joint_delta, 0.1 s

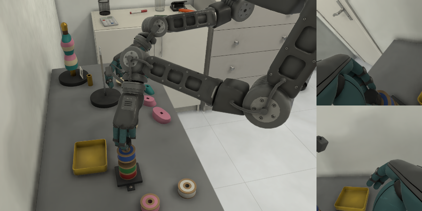R joints -36 13 -2 127 29 -41 28, 364 -158 207, 16 62 -77, 97 -25 0, 80, tips 15 -2 124, 24 91 125, 6 96 125, -10 40 66. L joints 9 -1 -48 90 -30 -107 102, 416 45 148, 1 0 -100, -48 -88 0, 24, tips 15 -26 124, 24 -65 125, 7 -67 125, -10 -42 56. Torso joints 576. Base. Camera 517 650 702, -26 -77 -58, -95 31 0

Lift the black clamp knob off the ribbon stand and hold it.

R500500500500500500500490t500505500i500497500m500495500r500500500 L499505501532496480487485t503472491i498514496m499514495r500500500 B500500500
